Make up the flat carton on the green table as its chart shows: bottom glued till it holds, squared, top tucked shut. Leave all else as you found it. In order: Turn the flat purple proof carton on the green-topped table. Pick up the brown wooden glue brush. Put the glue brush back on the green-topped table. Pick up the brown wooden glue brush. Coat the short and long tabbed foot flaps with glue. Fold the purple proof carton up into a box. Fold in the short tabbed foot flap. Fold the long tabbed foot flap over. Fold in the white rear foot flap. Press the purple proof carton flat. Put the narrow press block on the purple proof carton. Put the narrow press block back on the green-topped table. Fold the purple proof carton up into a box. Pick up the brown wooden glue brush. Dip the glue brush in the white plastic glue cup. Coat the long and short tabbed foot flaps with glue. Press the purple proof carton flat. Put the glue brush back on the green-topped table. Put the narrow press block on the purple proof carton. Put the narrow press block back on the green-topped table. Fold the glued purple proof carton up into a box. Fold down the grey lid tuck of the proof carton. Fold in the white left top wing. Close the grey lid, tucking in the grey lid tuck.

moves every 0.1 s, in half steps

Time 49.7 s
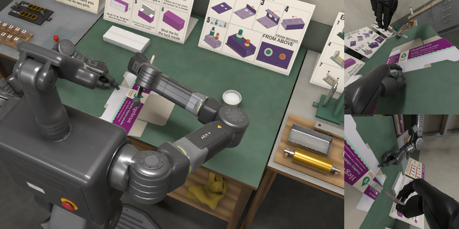C554 R484757484538568562415500553008t515534625i523557625m506556625r490543556l478541551e550723398 L438796497517597480401517499000t533422595i529390621m505460564r490463559l478462555e361749448

R449500387498484501500e519514471
R440504393499484498500
R425512407499486498500
R406520432500490500500
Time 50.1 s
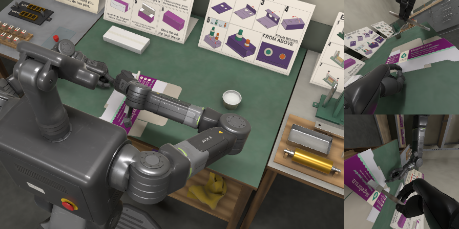C554 R472758465532568566410500544008t515534625i523557625m506556625r490543556l478541551e551727394 L438796497517597481401517499000t533422595i528390621m505460564r490463559l478462555e361749448

R394530464
R388538484500498500500
R394540497
R420544500e430534529
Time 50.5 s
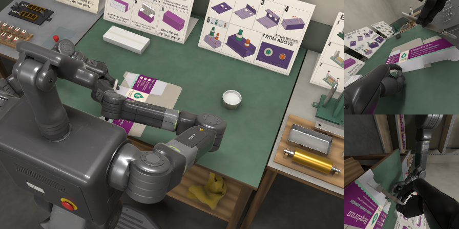C554 R451766462532568566410500543008t515534625i523557625m506556625r490543556l478541551e536737402 L438796497517597480401517499000t533422595i529390621m505460564r490463559l478462555e361749448

R457548503
R488546503
R503530501
R503518501
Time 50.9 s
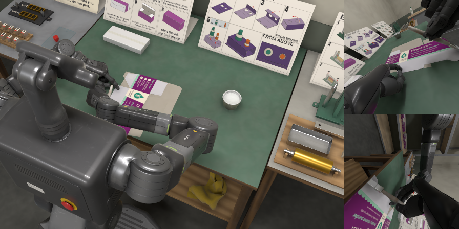C554 R448773463532568566410500543008t515534625i523557625m506556625r490543556l478541551e531742403 L438796497517597481401517499000t533422595i529390621m505460564r490463559l478462555e361749448

R504510503
R504508505
R505502506
R506500508
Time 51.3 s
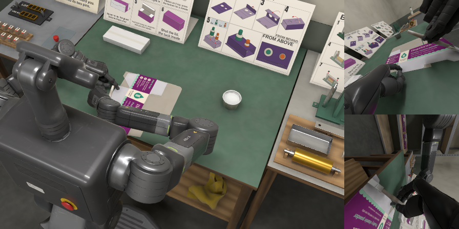C554 R448775464531568566410500543008t515534625i523557625m506556625r490543556l478541551e531742402 L438796497517597481401517499000t533422595i529390621m505460564r490463559l478462555e361749448

R506498508
R506498508 Li499508503
R506498508
R507498510
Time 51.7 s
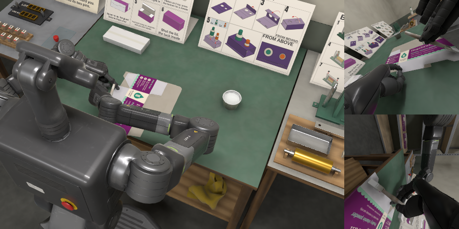C554 R449775466531568566410500543008t514534625i523557625m506557625r490543556l478541551e531742402 L438796497517597481401517499000t533422595i529390622m505460564r490463559l478462555e361749448

R506498508
R506498508
R506498508
R506498508t501514495i500494498
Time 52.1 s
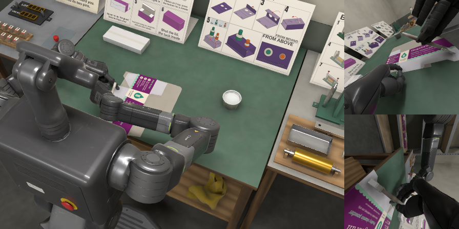C554 R450775468531568566410500543008t514534625i523557625m506557625r490543556l478541551e532741402 L438796497517597481401517498000t533422595i529390622m505460564r490463559l478462555e361749448

R504498509
R503494507 Li498508502
R502484504
R502480499
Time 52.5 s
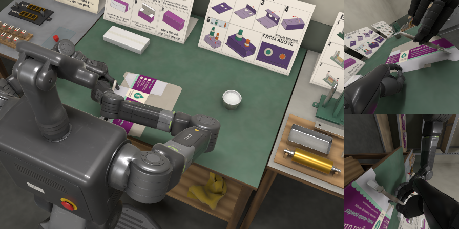C554 R451773469531568566410500543008t514534625i524557625m506557625r490543556l478541551e532740403 L438796497517597480401517499000t533422595i529390621m505460564r490463559l478462555e361749448

hold
R502494499
hold
hold
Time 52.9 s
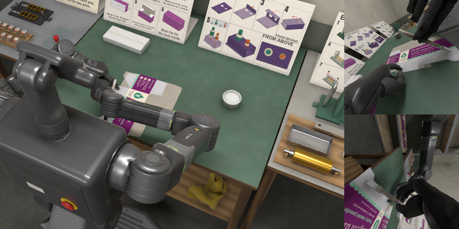C554 R451772469531568566410500543008t514534625i524557625m506557625r490543556l478541551e532739403 L438796497517597480401517499000t533422595i529390621m505460564r490463559l478462555e361749448

hold
R498498486
R495500471
R493500461
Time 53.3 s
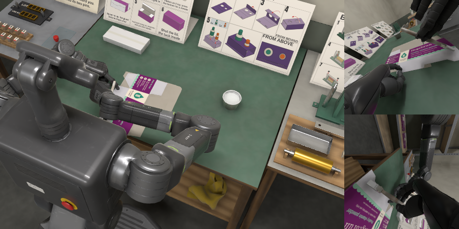C554 R450772466531568566410500543008t514534625i524557625m506557625r490543556l478541551e532740403 L438796497517597480401517499000t533422595i529390621m505460564r490463559l478462555e361749448

R494502463
R495504476e499504498
R500510491
R503510501
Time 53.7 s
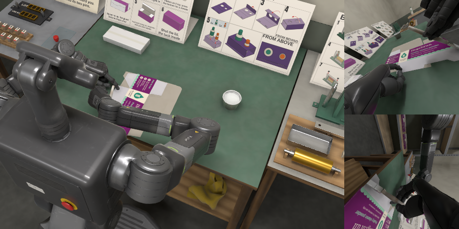C554 R450773462531568566410500543008t514534625i524557625m506557625r490543556l478541551e532741402 L438796497517597480401517499000t533422595i529390621m505460564r490463559l478462555e361749448

R502510504 Li498509503
R503506505
R505502506
R506498508
